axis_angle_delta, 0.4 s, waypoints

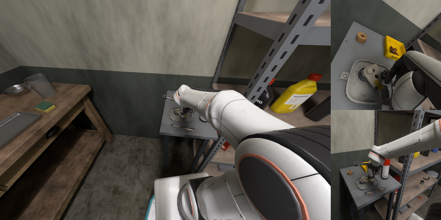R 526 -55 54, 0 0 -100, 80 -60 0, 2, tips 25 49 155, 25 84 157, 9 62 105, -14 57 94, -30 55 84. Base. Camera 22 146 616, 71 -9 -70, -13 -99 0

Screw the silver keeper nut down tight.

position: 0.1 0.0 0.1; rotation: 0.00 -0.15 0.99 3.9; gripper: 0.0; thumb: 0.0 0.5 0.0; index: 0.1 -0.6 0.0; middle: 0.0 0.0 0.0; ring: 0.0 0.0 0.0; little: 0.0 0.0 0.0
base: 0.0 0.0 0.0
